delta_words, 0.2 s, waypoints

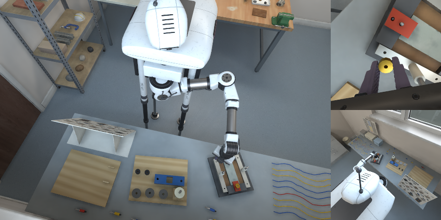R 356 1180 320, 0 100 0, 80 0 -61, 24. Base. Camera 1284, 3 87 49, 100 -3 0

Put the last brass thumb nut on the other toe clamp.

R right 48 away 14 ccw 12 close 24 B500500500
